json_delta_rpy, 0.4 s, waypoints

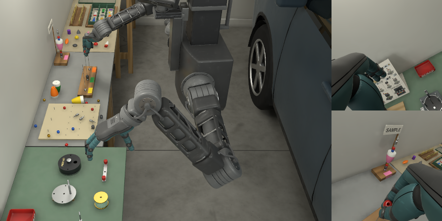R 484 -526 214, 23 10 -97, 40 -92 0, 0, tips 15 42 125, 16 56 126, 7 44 70, -10 41 62. L 382 529 551, 0 0 -100, -100 0 0, 96, tips 15 12 123, 21 -106 124, 4 -106 125, -13 -107 122. Base. Camera 375 1339 1389, -14 -75 -65, -99 15 4

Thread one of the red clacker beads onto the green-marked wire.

{"right": {"position": {"x": -22.2, "y": 63.8, "z": -26.6}, "rotation": {"roll": 0.1, "pitch": 0.1, "yaw": 0.1}, "thumb": {"thumb_x": 0.9, "thumb_y": 4.0, "thumb_z": -1.8}, "index": {"index_x": 1.0, "index_y": -4.9, "index_z": -2.3}, "middle": {"middle_x": 0.0, "middle_y": 0.0, "middle_z": 0.3}, "ring": {"ring_x": 0.0, "ring_y": 0.0, "ring_z": -0.1}}, "left": {"position": {"x": -0.2, "y": -0.1, "z": -0.1}}}
